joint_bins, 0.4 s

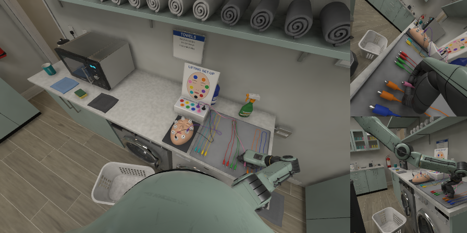R joints 58 38 36 37 -90 -126, 466 -397 2, 12 -2 -99, 50 87 4, 4, tips 22 39 128, 24 72 130, 8 52 90, -13 48 80. Torso joints 839. Base. Camera 103 8 911, 60 7 -80, 11 -99 0

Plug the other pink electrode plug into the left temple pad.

128 129 127 128 128 128 0 128 128 128 128 125 129 128 128 128 128 128 128 128 128 128 128
